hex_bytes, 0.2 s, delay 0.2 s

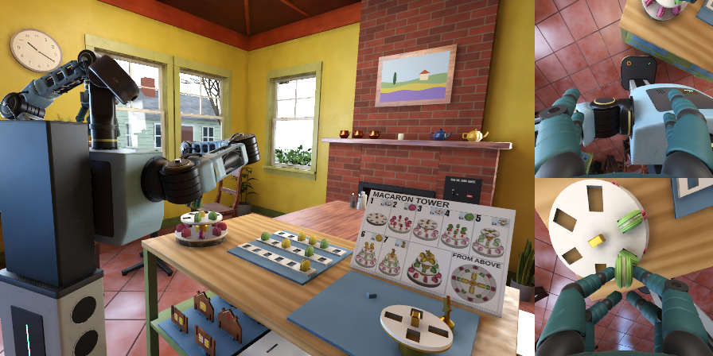R -301 275 1129, 0 100 -1, 48 -1 -87, 18, tips 19 -17 131, 19 17 131, -19 11 128, -19 -10 129. L -566 -2 949, 0 100 0, 94 0 -35, 112, tips 19 66 131, 19 -66 131, -19 -66 131, -19 66 131. Base. Camera 451, 0 14 99, 100 -3 0

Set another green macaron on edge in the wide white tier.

7E27D48AA808800809F7E800800800800800800800800800800800800800800800800800800000800800800800800800800800800800800800800800800
